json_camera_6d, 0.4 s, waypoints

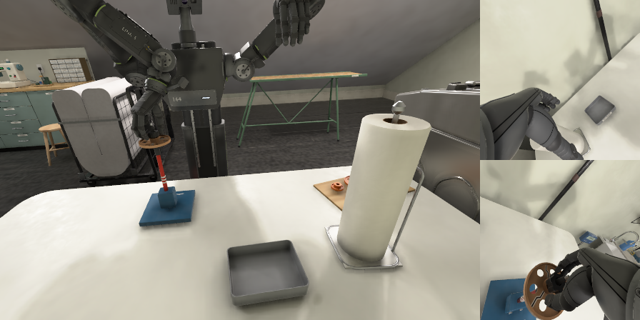R -254 -78 640, 5 89 46, -58 40 -71, 38, tips 13 14 105, 20 65 105, 5 65 105, -8 33 55, -18 33 50. L 96 -265 492, 4 89 45, -5 -45 89, 81, tips 13 10 103, 18 -89 104, 3 -90 105, -11 -90 102, -24 -88 86. Base. Camera 487, -4 -89 -45
{"right": {"position": [-0.254, -0.078, 0.640], "rotation": [0.816, 0.227, -0.532, -0.576, 0.398, -0.714], "gripper": 0.038, "thumb": [0.013, 0.014, 0.105], "index": [0.020, 0.065, 0.105], "middle": [0.005, 0.065, 0.105], "ring": [-0.008, 0.033, 0.055], "little": [-0.018, 0.033, 0.050]}, "left": {"position": [0.096, -0.265, 0.492], "rotation": [-0.998, 0.056, -0.025, -0.047, -0.451, 0.891], "gripper": 0.081, "thumb": [0.013, 0.010, 0.103], "index": [0.018, -0.089, 0.104], "middle": [0.003, -0.090, 0.105], "ring": [-0.011, -0.090, 0.102], "little": [-0.024, -0.088, 0.086]}, "base": [0.000, 0.000, 0.000]}

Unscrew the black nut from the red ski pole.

{"right": {"position": [-0.253, -0.079, 0.640], "rotation": [0.141, 0.439, -0.887, -0.989, 0.098, -0.108], "gripper": 0.039, "thumb": [0.013, 0.014, 0.105], "index": [0.020, 0.064, 0.105], "middle": [0.005, 0.065, 0.105], "ring": [-0.008, 0.033, 0.055], "little": [-0.017, 0.033, 0.050]}, "left": {"position": [0.096, -0.265, 0.491], "rotation": [-0.998, 0.056, -0.024, -0.047, -0.450, 0.892], "gripper": 0.081, "thumb": [0.013, 0.010, 0.103], "index": [0.018, -0.089, 0.104], "middle": [0.003, -0.090, 0.105], "ring": [-0.011, -0.090, 0.102], "little": [-0.024, -0.088, 0.086]}, "base": [0.000, 0.000, 0.000]}
